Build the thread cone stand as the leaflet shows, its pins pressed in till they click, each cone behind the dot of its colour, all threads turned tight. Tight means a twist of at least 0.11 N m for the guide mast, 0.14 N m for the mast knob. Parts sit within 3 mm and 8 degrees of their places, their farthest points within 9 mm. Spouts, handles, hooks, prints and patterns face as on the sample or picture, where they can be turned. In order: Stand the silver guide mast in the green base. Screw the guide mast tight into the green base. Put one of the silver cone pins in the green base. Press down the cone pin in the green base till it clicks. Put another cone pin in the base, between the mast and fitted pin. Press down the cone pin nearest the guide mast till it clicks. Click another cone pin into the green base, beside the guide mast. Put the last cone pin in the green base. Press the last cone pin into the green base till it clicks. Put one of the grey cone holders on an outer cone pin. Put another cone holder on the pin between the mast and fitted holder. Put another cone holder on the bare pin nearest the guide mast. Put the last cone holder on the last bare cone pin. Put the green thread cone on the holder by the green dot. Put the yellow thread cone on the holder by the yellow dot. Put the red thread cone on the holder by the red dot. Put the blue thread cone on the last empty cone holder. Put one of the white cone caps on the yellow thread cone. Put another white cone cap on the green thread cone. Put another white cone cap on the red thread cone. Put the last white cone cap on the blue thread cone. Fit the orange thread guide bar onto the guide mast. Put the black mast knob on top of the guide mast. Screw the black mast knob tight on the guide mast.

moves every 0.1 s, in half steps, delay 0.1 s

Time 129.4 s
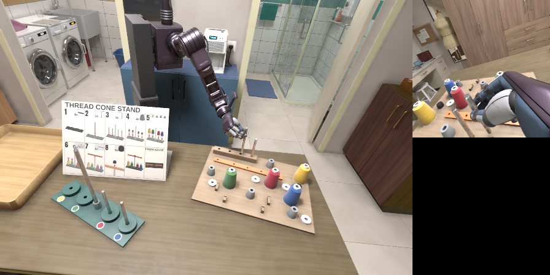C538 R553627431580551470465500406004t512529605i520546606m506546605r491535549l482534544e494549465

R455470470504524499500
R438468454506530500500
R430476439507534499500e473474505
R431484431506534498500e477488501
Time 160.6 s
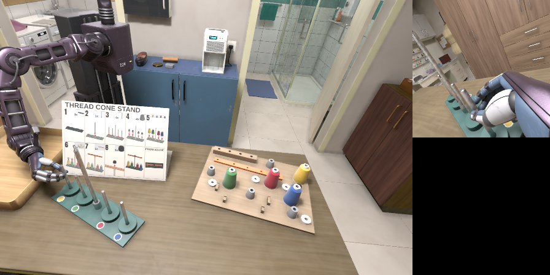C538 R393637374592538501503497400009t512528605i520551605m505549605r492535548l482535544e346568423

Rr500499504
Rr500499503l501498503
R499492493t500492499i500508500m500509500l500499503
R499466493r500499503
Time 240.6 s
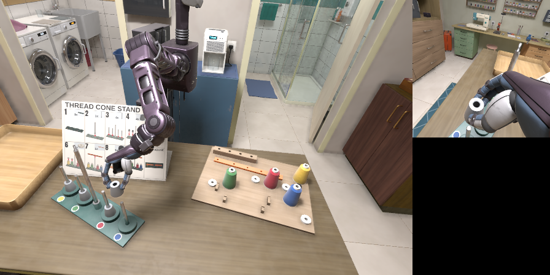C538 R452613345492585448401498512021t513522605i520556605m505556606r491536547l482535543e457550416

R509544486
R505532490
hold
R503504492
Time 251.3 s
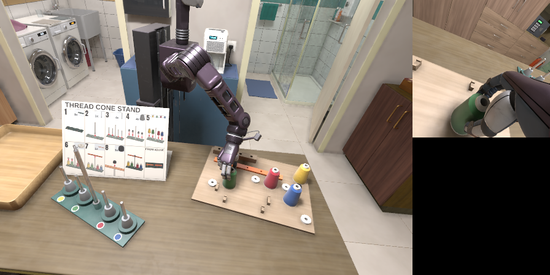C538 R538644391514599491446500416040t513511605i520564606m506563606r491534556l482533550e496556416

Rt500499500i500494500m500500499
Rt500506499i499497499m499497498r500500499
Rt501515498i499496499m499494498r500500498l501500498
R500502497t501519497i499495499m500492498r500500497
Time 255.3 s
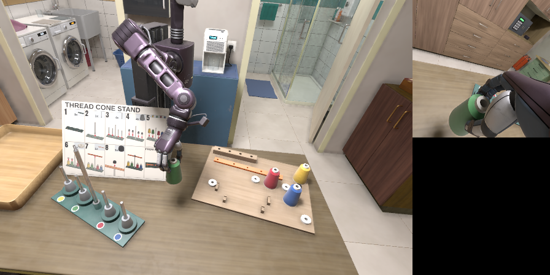C538 R480615369512599489437499423035t513512604i520560605m505560605r491536547l482535543e446543424

B460511438
B466510446
B476507461
B487504477
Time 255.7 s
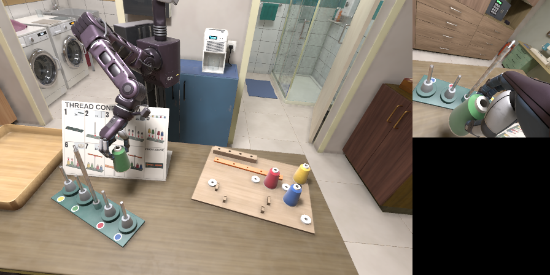C538 R439614380510599487424499435035t513512604i520560605m505560605r491536547l482535543e417542438

hold
hold
R502504490
hold
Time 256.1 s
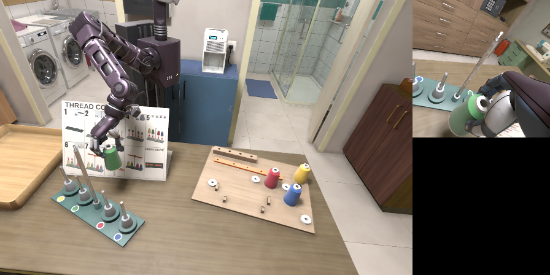C538 R435615380510599488423500437035t513512604i520560605m505560605r491536547l482535543e410543442

Rm499489496
R502500496
hold
hold
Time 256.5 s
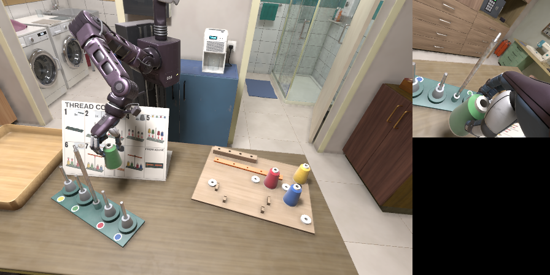C538 R434614380510599487423499437035t513512604i520560605m505559605r491536547l482535543e410542442

hold
hold
R489488488
R474474477501498501500
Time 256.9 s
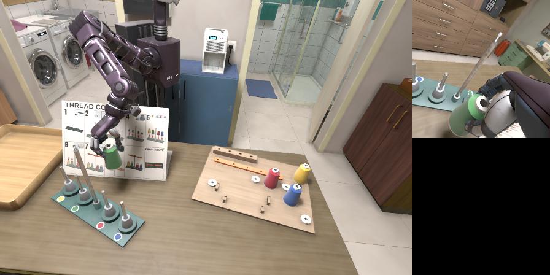C538 R434614380510599487423499436035t513512604i520560605m505559605r491536547l482535543e410542442

R451470463501496501500
R433476452501492501500
R423488443501490501500
R423500443500490500500t500520497
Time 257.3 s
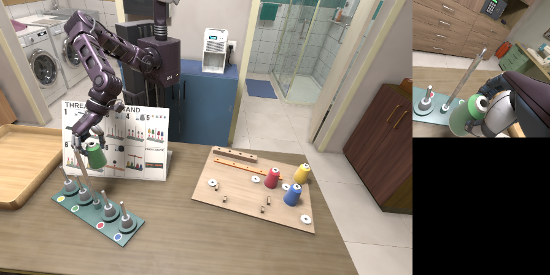C538 R423608373510599488425499434035t513512604i520560605m505559605r491536547l482535543e405543444

R439512452499492501500
R457516463500492503500
R480510478
R497506487
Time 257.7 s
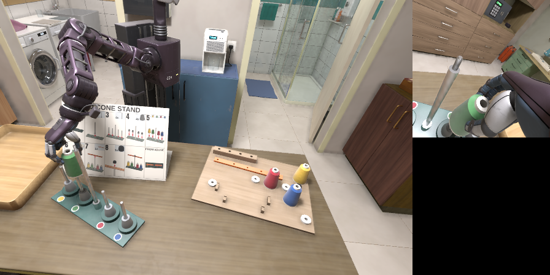C538 R410610366510599490429499429035t513512605i520560605m505559605r491536547l482535543e399549444

R503502492
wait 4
R506500489
hold
hold
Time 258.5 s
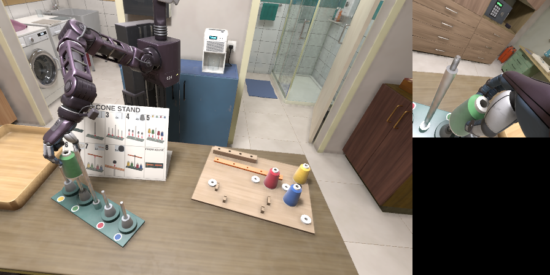C538 R410610366509599489429499429035t513512605i520560605m505559605r491536547l482535543e399549443

hold
R502532493499500499500
R502564493499500496500
R503584492
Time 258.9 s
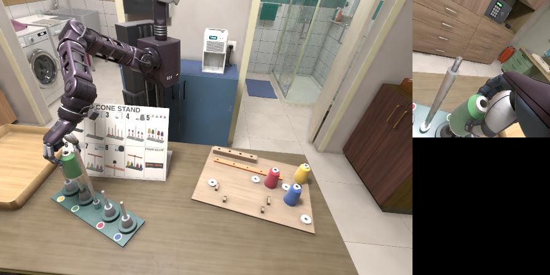C538 R410612365510599489429499429035t513512605i520560605m505559605r491536547l482535543e399550443

R504586489
R505586490
R505584493
R505572493
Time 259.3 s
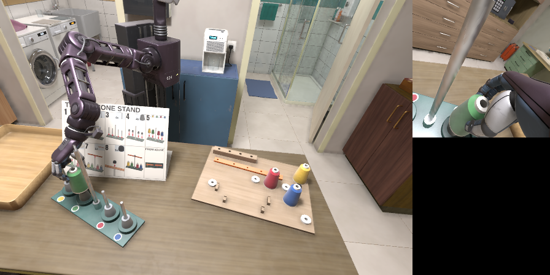C538 R410629365511599489429500430035t513512605i520560605m505559605r491536547l482535543e398559439

R503558492
R505532490
R505514490
Rt500520496m501490496
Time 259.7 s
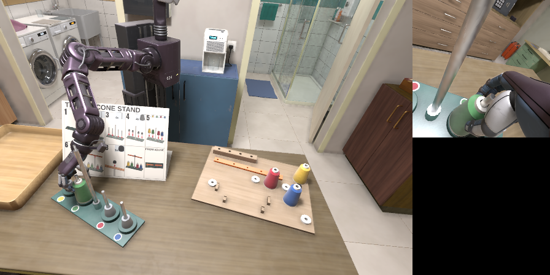C538 R410640365511599489429500429035t513512605i520560605m505559605r491536547l482535543e397566436

hold
hold
hold
hold
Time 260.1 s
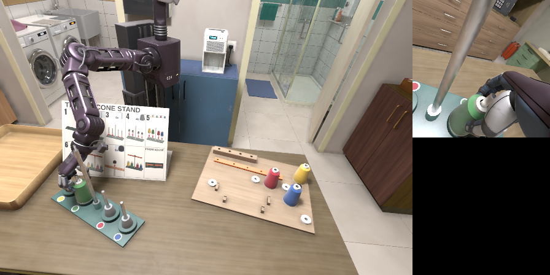C538 R410640365511599489429500430035t512512605i520560605m506560605r491536547l482535543e397566436

R503504492
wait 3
Rt501510499i499495499m500495499
Rt501500500i500499500m500499500
Rt500498500i500502500m500502500
Rt500496500i500504500m500504500
Rt500493500i500511500m500511500r500500501l500500501
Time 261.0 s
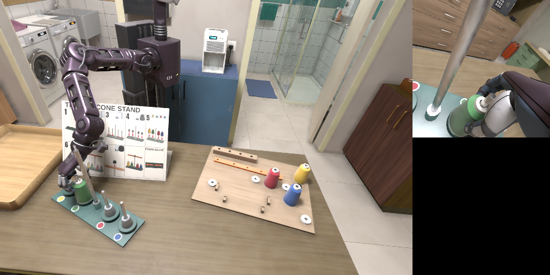C538 R410640365511599489429500430038t512510605i520561606m506561605r491536547l482535543e397566436

Rt500494500r500498505l501498504
Rt500499500i500506500r500499504l500499503
Rt500502500m499502500r501498504l501498503
R503494492r500499504l500499504
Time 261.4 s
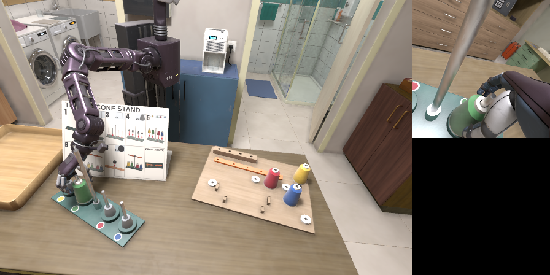C538 R410640365511599489429500430054t512504605i520571606m506571605r491534550l482533545e397566436

R503476492r500500504
R505460493t500501500
R505454493
R503464492r500500501
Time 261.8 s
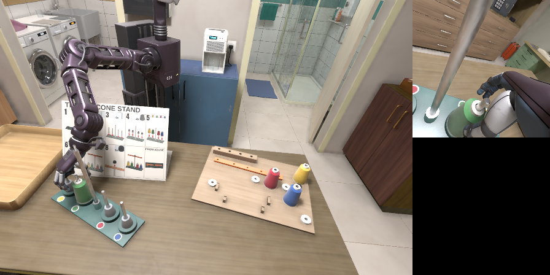C538 R410636365511599489429500430052t512507605i520571606m505571605r491534555l482532549e398562437

R503482492l501500501
R505498490
hold
hold
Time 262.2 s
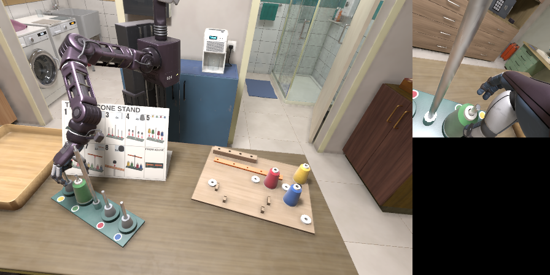C538 R410630365511599489429500430052t512507605i520571606m505571605r492534556l482532550e398559439

R509478498i500501500m500501500
R514454504
R525448516501502501500
R538464525501502501500
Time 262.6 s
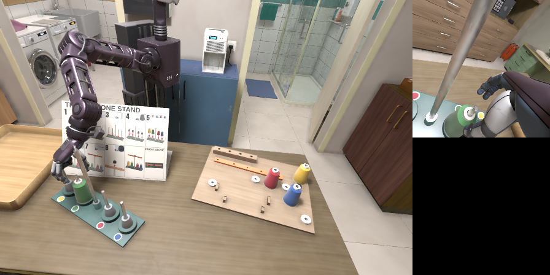C538 R411626366511599489429500430052t512507605i520572606m505572605r492534556l482532550e398556440

R556486536501502501500
R568506541500504500500
R569522530
R560528516
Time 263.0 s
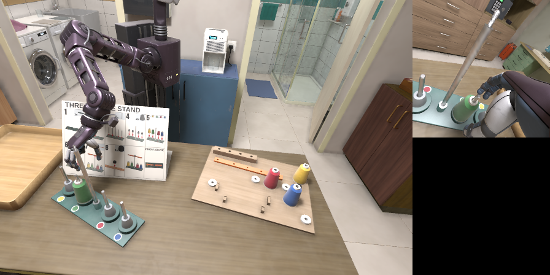C538 R421621374510599488427500431053t512507605i520572606m505572605r492534556l482532550e401549442

R537522502
R516510497
hold
hold
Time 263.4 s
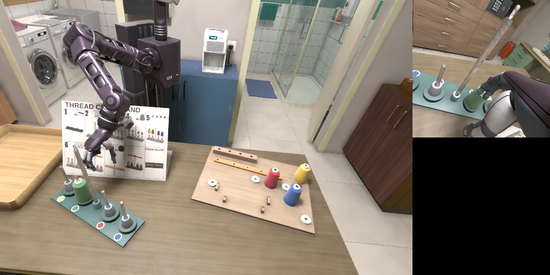C538 R429625377510599488427500432053t512507605i520572606m505572605r492534556l482532550e404550440

R505504493500500500500
hold
hold
B503502503
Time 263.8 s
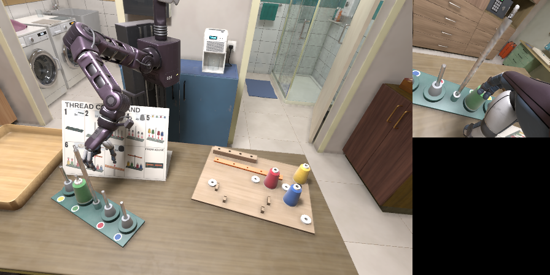C538 R429625377511599488427500432053t512507605i520572606m505572605r492534556l482532550e404550440

B511508510
B523516520
B534524530
B542530537
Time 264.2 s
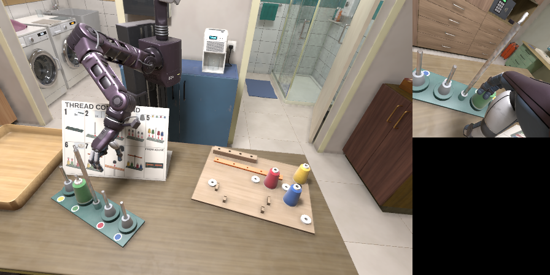C538 R437625377512599489429500430053t512507605i520572606m505572605r492534556l482532550e413551439

B548535542
B549537544
B547536543
R493502493 B542532538
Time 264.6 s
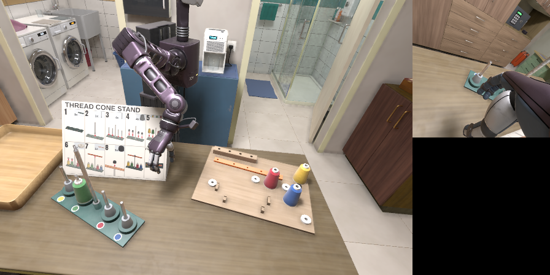C538 R485625379512599490438499422053t512507605i520572606m505572605r492534556l482532550e450550437

B535525531
B525517522
B513507511
R491496505 B507502504
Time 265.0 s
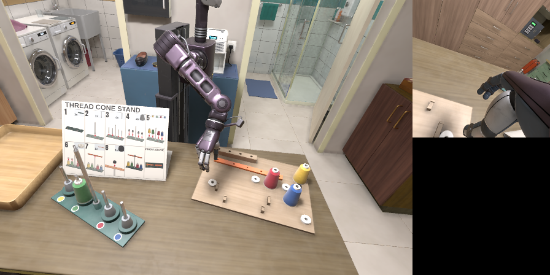C538 R520626384513599492446500416053t512507605i520572606m505572605r492534556l482532550e479550440

B513503508
B527508518
B540514528
B550519535
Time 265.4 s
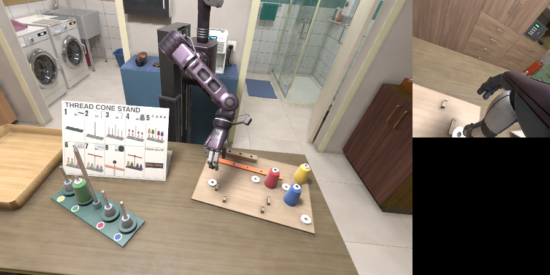C538 R528625386514599492448500414053t512507605i520572606m505572605r492534556l482532550e488548441

B556523540
B557525541
B554524540
B549521536
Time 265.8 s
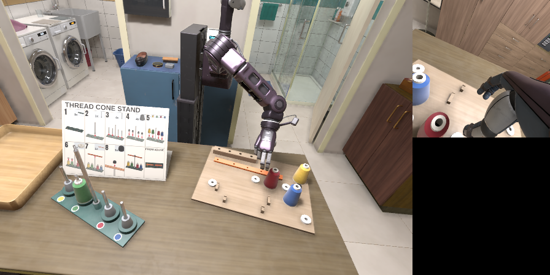C538 R574626392514599493458500409053t512507605i520572606m505572605r492534556l482532550e524547443

B542518530
B530513522
R493498501 B517507513
hold
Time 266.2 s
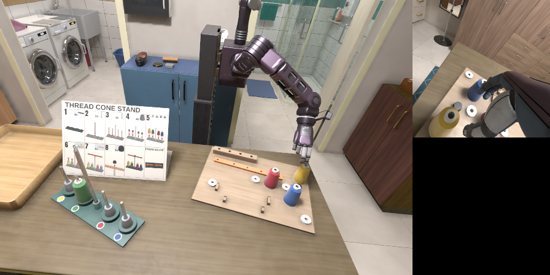C538 R608626401514599495467500406053t512507605i520572606m505572605r492534556l482532550e554548447

hold
hold
hold
hold
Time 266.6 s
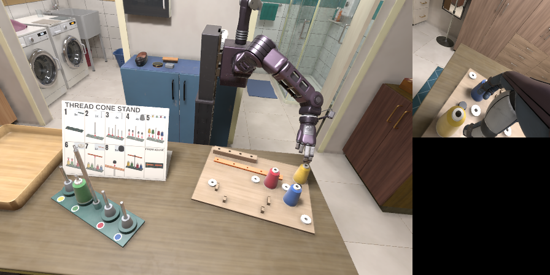C538 R609625402515599495468500405053t512507605i520572606m505572605r492534556l482532550e556547448

hold
hold
hold
R506496500499500499500
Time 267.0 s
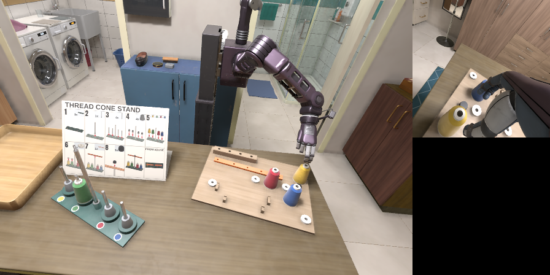C538 R610625402515599495468500405053t512507605i520572606m505572605r492534556l482532550e556547448

R513494499
R516508497500500497500
R513526497
R509540498
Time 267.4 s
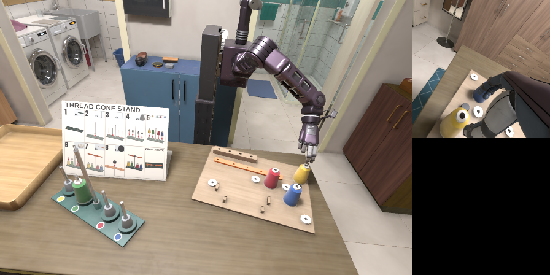C538 R612625402516599494468500405053t512507605i520572606m505572605r492534556l482532550e557548447

R504544502
R503530503
hold
hold
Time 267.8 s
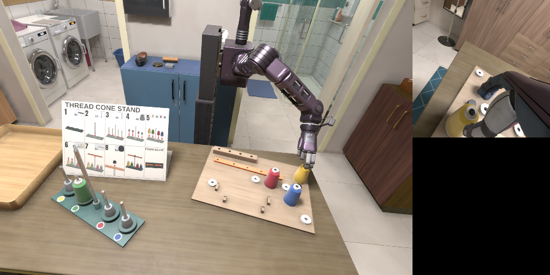C538 R613633401516599495468500405053t512507605i520572606m505572605r492534556l482532550e559554445

R499498501
hold
R499510501
R500532503
R500548503
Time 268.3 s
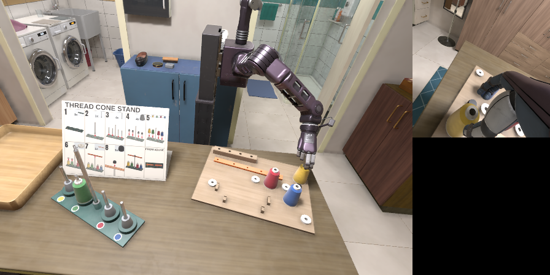C538 R613634401516599495468500405053t512507605i520572606m505572605r492534556l482532550e559554444

R501550501
R501536501
R500518503
R500504503499500499500
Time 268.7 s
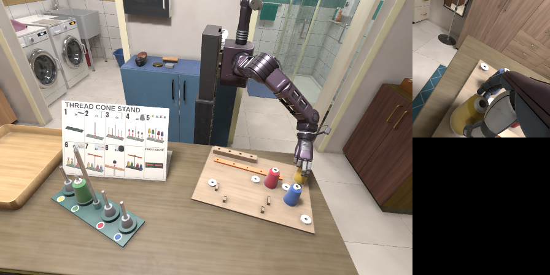C538 R613643401516599495467500405053t512507605i520572606m505572605r492534556l482532550e560561442

hold
Rt500503500i500496500m500495500
hold
Rt500503500i500496500m500495500
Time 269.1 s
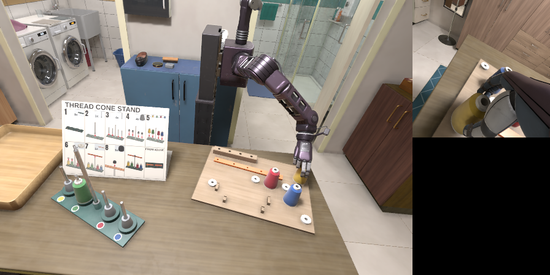C538 R613644401517598494467500405051t512507605i520571606m505571605r492534556l482532550e560561442

Rt500503500i500495500m500495500
Rt500503500i500495500m500495500
Rt500503500i500495500m500495500
R500498503t500504500i500494500m500495500
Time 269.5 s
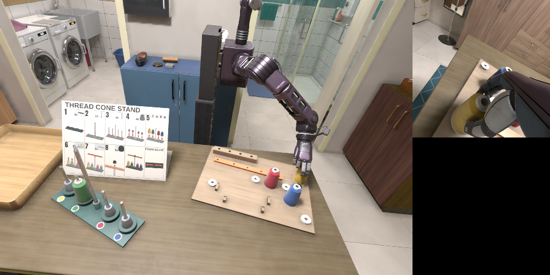C538 R613644401517598494467500405041t512511605i520565606m505564605r492534556l482532550e560561442

Rt500499500i500494500m501500500
Rt500502500i500499500m500499500
Rt501510499i499497499m500496499r500500499l500501499
Rt501518497i499494498m500493498r500500497l500500498
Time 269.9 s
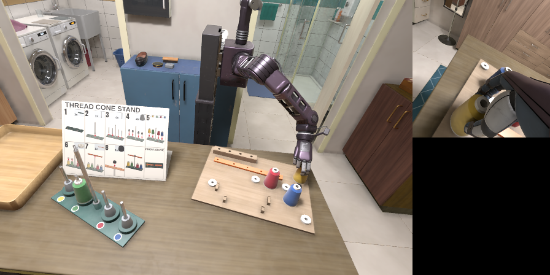C538 R613644401517598494467500405039t512510605i521561606m506563606r492534556l482532550e560561442

Rt502520496i499491498m500491497l501500498
R499492501l501500498
R500480503t501519496i499489498m499489497r500500498l501500498
R500466503r500500498l500500498
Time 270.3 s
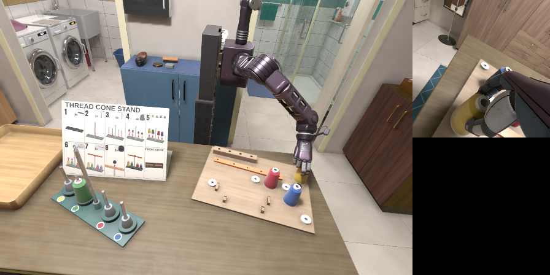C538 R613644401517598494467500405036t513513605i520562605m506562605r492534553l483533548e560561442

R500460503r500500498l500500498
R499466501
R501482501t501520496m500490497r500500498l500501498
R501494501
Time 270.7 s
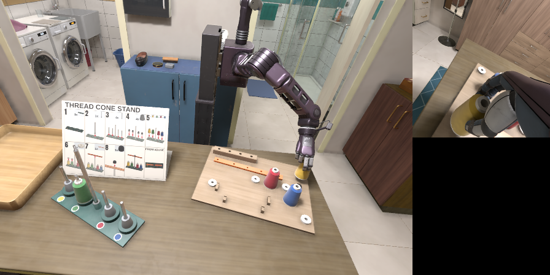C538 R613637401517598494467500405035t513513605i521561605m505561605r492534551l482533546e559556444

hold
Rr500501498l500501499
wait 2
R498498504
R497496505
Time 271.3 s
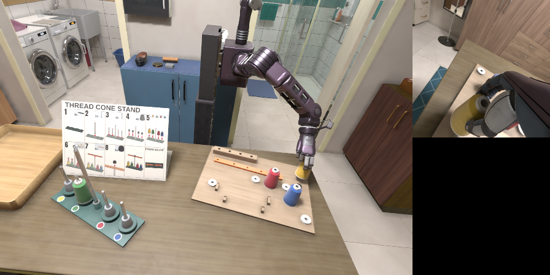C538 R613636401517598494467500405035t512513605i521561605m505561605r492535548l482534544e559556444

R497494505r500501499l500501499
R497494505
hold
hold
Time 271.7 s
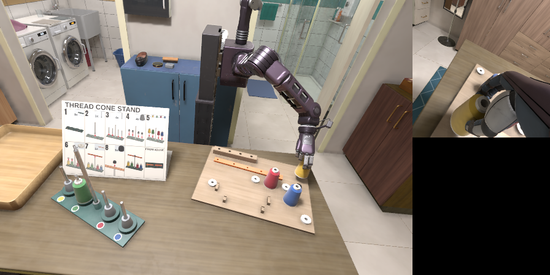C538 R612636402517598494467500405035t512513605i521561605m505561605r492535547l482535543e559555444

hold
R488484511499506501500
R475466520499510501500
R455444524500514500500
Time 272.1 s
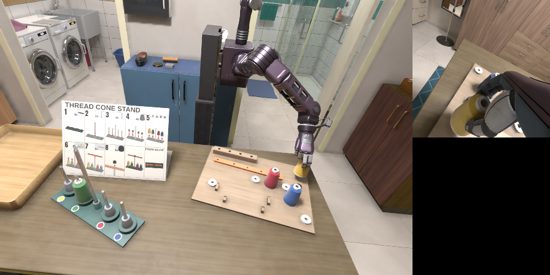C538 R611634403516598493465499406035t512513605i521561605m505561605r492536547l482535543e558554445

R436432522500518500500
R425428503501520501500
R422432484501520501500
R428442464501518501500
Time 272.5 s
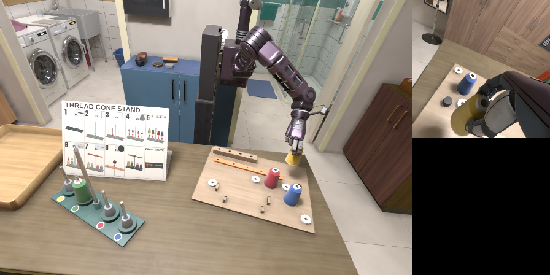C538 R598621405515598492454500411035t512513605i521561605m505561605r492536547l482535543e551542452

R440454457500516500500
R465474470
hold
hold
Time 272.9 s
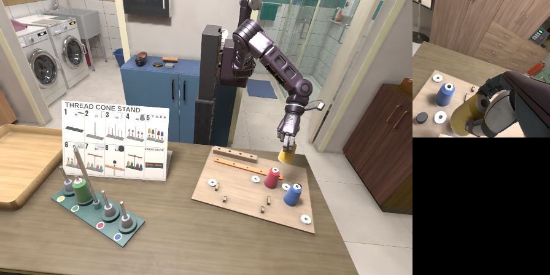C538 R587613398515598491447500415035t512513605i521561605m505561605r492536547l482535543e544538456

R503498503
hold
B498498496
B494494484
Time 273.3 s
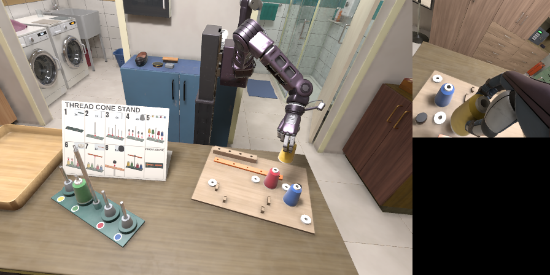C538 R587613398515598491446500416035t512513605i521561605m505561605r492536547l482535543e544537456

B488488468
B482482453
R492500499500500500500 B477478441
B474476433
